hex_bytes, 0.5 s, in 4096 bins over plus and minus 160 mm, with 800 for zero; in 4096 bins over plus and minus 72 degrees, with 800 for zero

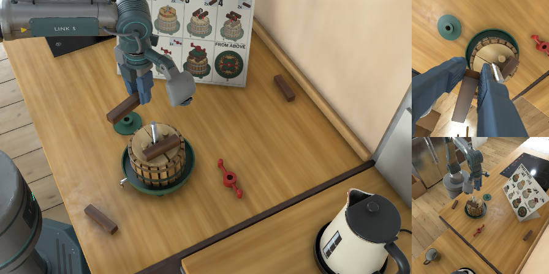R -147 914 772, -1 100 0, 77 1 -64, 23. Base. Camera 1166, 1 81 58, 100 -1 0

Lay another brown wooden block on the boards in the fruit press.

99C9C9B837FD802979FEB800800800
